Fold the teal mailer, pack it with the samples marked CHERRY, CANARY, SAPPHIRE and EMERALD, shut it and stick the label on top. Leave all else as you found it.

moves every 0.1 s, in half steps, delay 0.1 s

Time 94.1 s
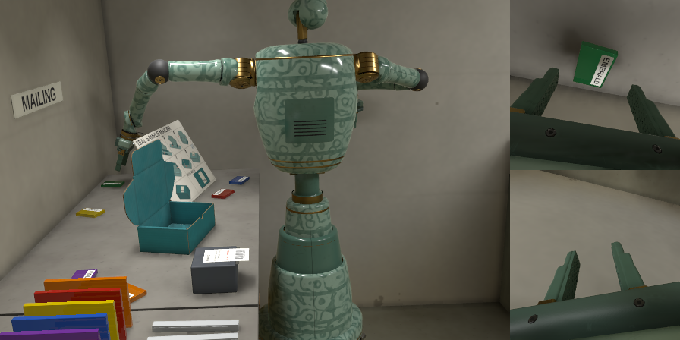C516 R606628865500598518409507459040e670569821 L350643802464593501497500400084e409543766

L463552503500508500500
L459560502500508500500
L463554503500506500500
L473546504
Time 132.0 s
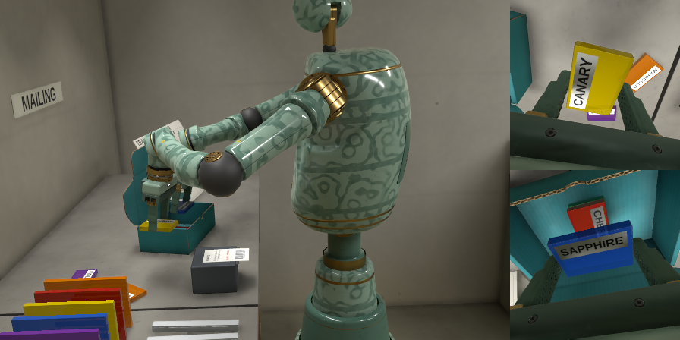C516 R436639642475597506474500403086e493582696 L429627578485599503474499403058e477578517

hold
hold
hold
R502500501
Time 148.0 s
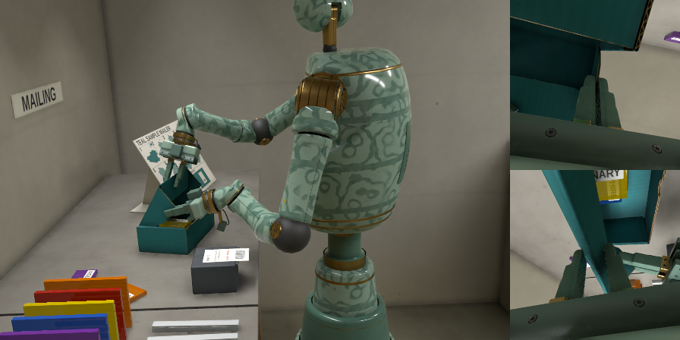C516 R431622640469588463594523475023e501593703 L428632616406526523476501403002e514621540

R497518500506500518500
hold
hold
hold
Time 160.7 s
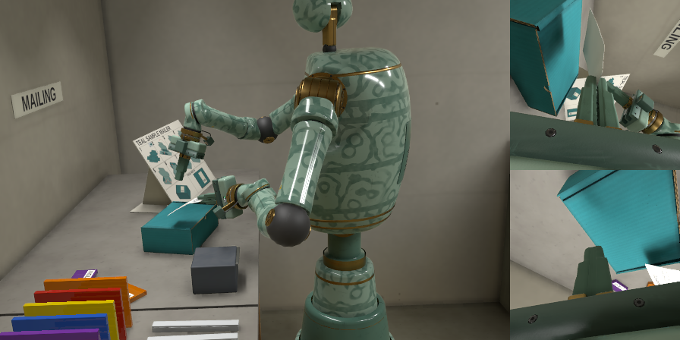C516 R434622660469593482584518448000e506593712 L453623623424520562484402513000e508610521

L460520602
L457524592498502499500
L472516555498502499500
hold
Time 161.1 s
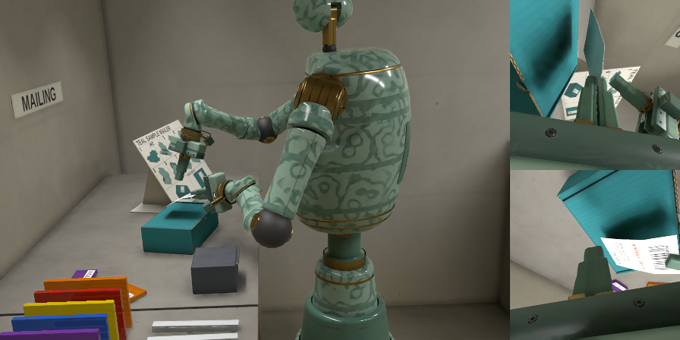C516 R434623661469593482584518448000e506593712 L444627643426520564485402513000e501616539

hold
R501498498 L503500500
R500500500 L502504501
R498506496 L507516501500498500500
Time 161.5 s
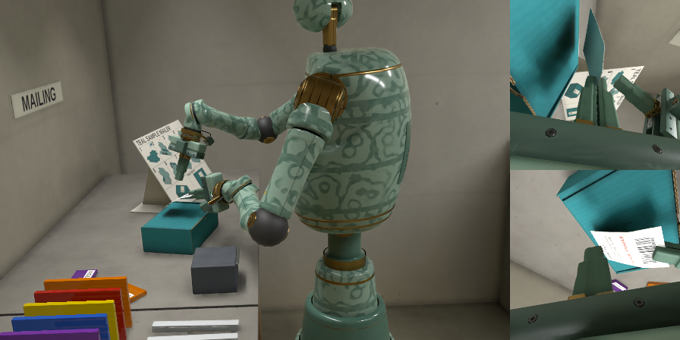C516 R434622660469593482584518448000e506593712 L444627644426521564484402514000e501616539

R496512486 L515528497500496500500e516510503
R494520479 L515528497
R491526477 L508524499
R488528474 L503520500
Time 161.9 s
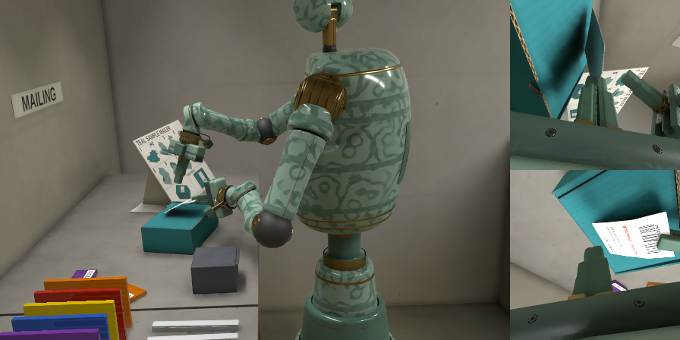C516 R433625658469593482584518448000e505594709 L446632644425521563484402514000e504618539

R488528474 L503520500
R490526474 L504520498
R490528474 L504518498
R493536481 L503512500
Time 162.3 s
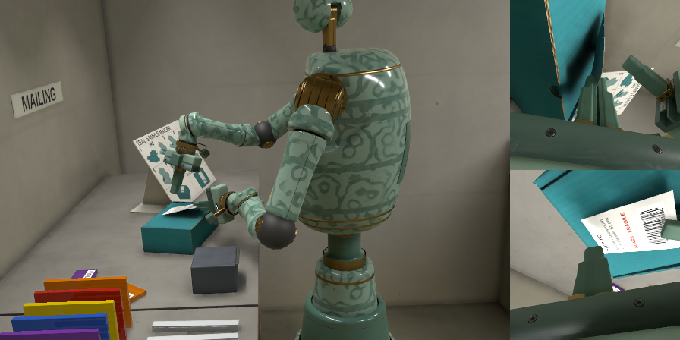C516 R430632652469593482584518448000e504596704 L447637644425521563484402513000e506619540

R495544488 L503508500
R498546496
R500540500
R500532500
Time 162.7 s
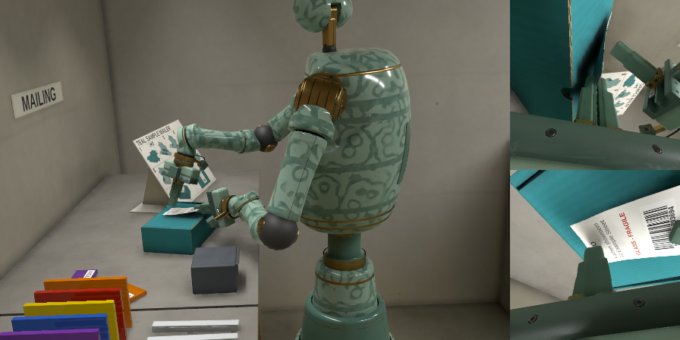C516 R429641649469593482584518449000e505599700 L447639643425521563484402514000e507619540

R500522500
R500516500
hold
hold
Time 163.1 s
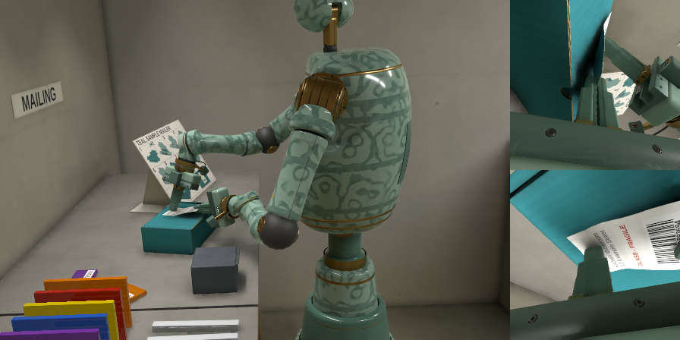C516 R429644649468593482584519449000e506600700 L447639643425521563484402514000e506619540

L500492500500500500516
L503486497500500500508
L515490489
L529494477
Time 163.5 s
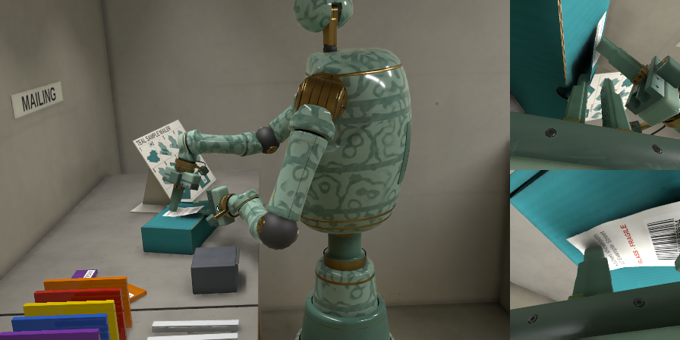C516 R429644649468593481584518449000e506600700 L447638643425521563484402514016e506619540

L532492467498500499508
R500512500 L524486468497500497517
R503496500500500497500 L515486457494500492500
R508478499 L503488443489500485508
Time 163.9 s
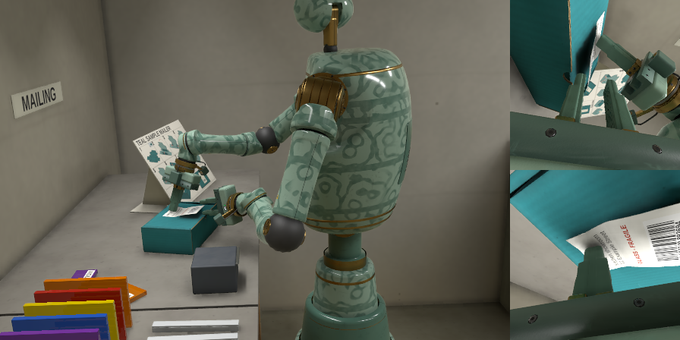C516 R429644649468593482584518449000e506600700 L454635636425523562482403515024e510616530

R526476493498500493500 L499488432484502482500e471452437
R544488487496498489500 L498486428483502480508
R543506489499498489500 L496488427482502477500
R532514493499498492500 L495488434482502477500
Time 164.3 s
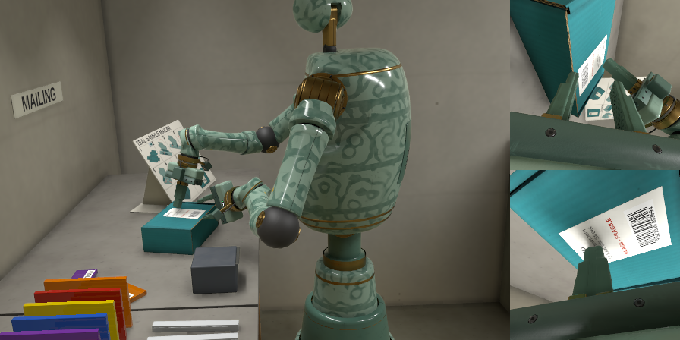C516 R435641648473594480585514449000e506600701 L454633623430538560471408525040e505608520

R517520496 L498492459487500487500
R506524499 L499498486
R503516500
R503508500500500497500
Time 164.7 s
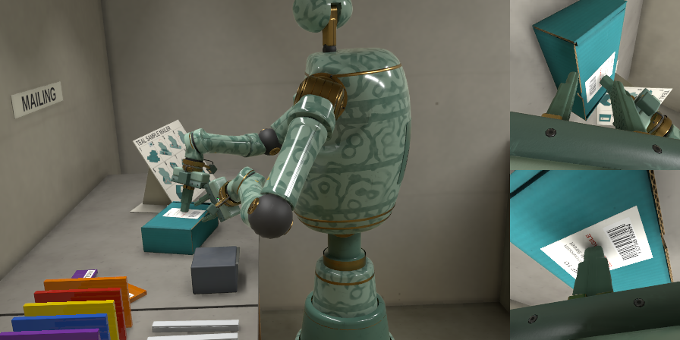C516 R439644647476595479586510450000e508602702 L453631614434550556462414533040e502600512

R513494497499500494500
R525480495498500493500
R539482491498498490500
R549500488497498487500e512510502
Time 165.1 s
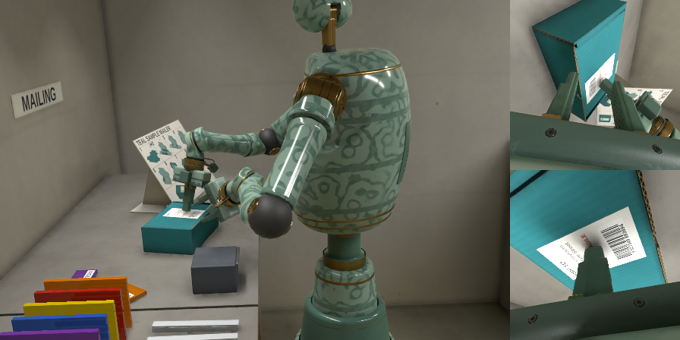C516 R441643646479595479586508449000e508602702 L453631614434550556462414533040e502600512

R533520491
R511528496500500497500
R502520501
hold
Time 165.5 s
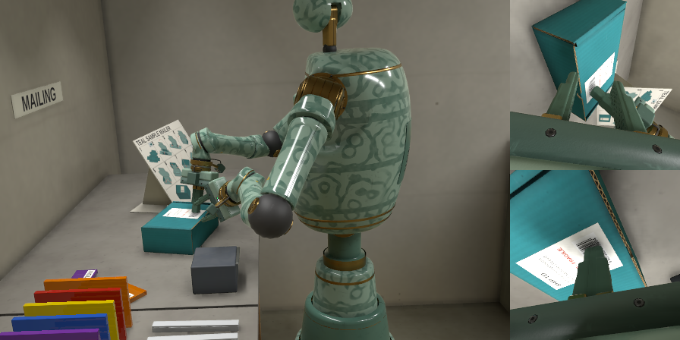C516 R448645644484596477587502450000e511604702 L453631614434550556462413533040e502600512

hold
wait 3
L497500500
hold
hold
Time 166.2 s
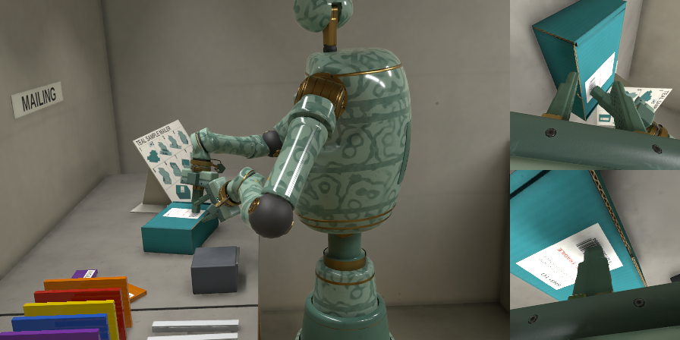C516 R448645644484596477587502450000e511604703 L453631614434550556462413533040e502600512

hold
R503472503 L494482482
R506436508500500500519 L488464464500500500507
R514420527501500506500 L489460454
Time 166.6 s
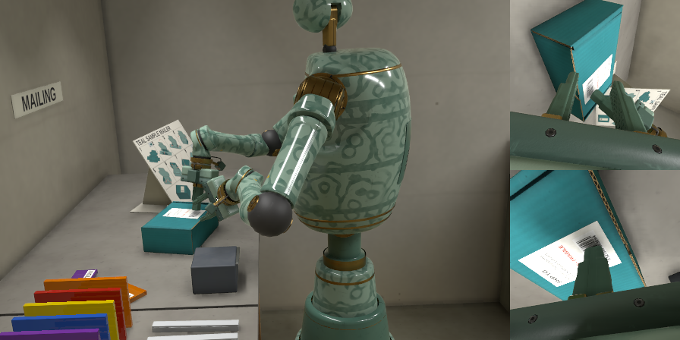C516 R448638645484596477587502450011e509602705 L452627610434550556462414533047e502596508

R529430550502500510528 L488466451500500500506
R534438565504502514500 L487468450
R536444572504502514520e535484568 L485468449500500500507
R538446570504502514500e540484567 L487470447
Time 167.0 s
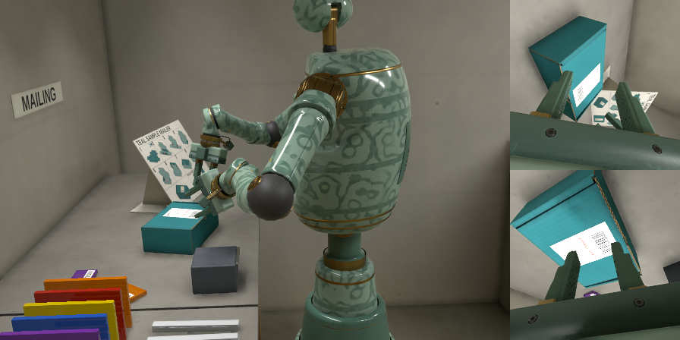C516 R454626656476595479585510449052e512598715 L449621600434550556462414533060e502586501

R536450563504502514500 L488470451
R522468542 L492482470
R507488516 L498494490
hold
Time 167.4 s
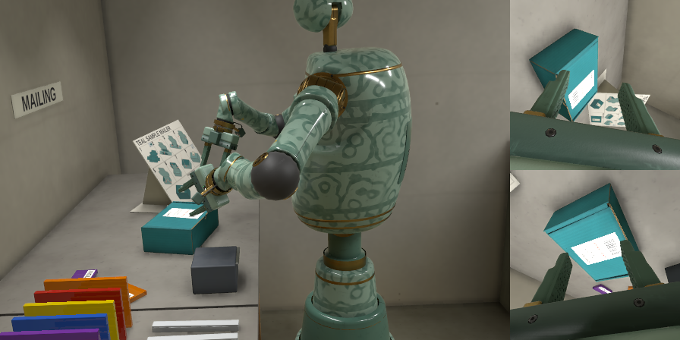C516 R460617667469593481584518448060e520595727 L447616592434550556462414533060e504574494

hold
hold
hold
hold
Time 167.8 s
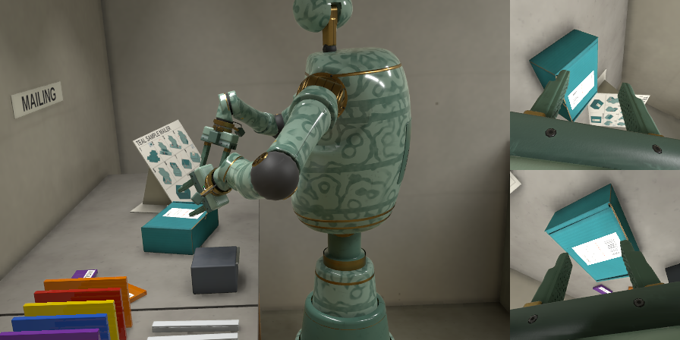C516 R460617667469593482584518449060e519594728 L447616592434550556462414533060e505573494

L503500500
hold
hold
hold
hold
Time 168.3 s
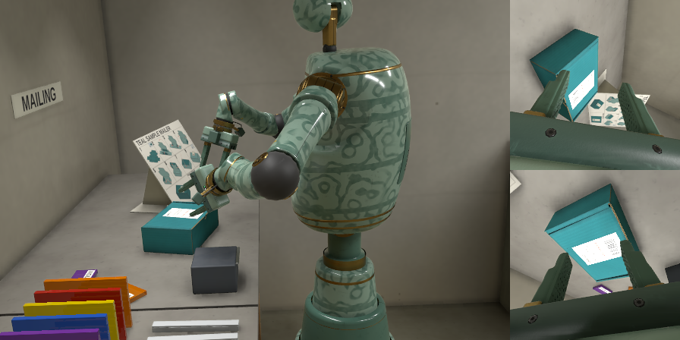C516 R460617667469593482584518449060e519594728 L448616592434550556462414533060e505573494

hold
hold
hold
hold
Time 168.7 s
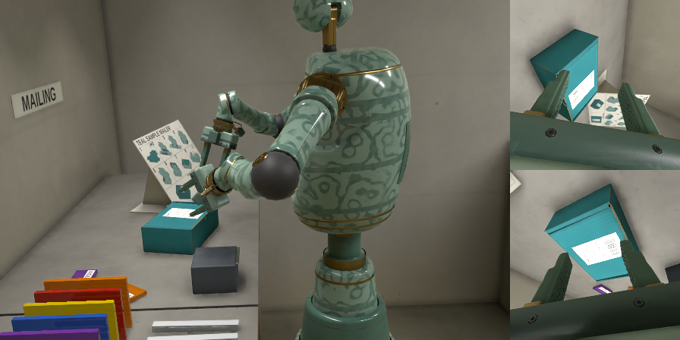C516 R460617667469593482584518449060e519594728 L448616592434550556462414533060e505573494

hold
hold
hold
hold
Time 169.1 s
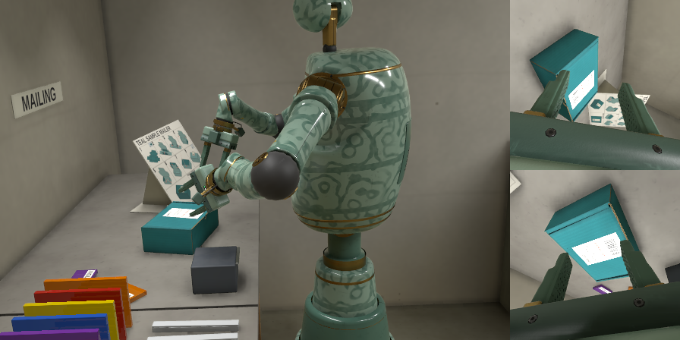C516 R460617667469593482584518449060e519594728 L448616592434550556462414533060e505573494

done
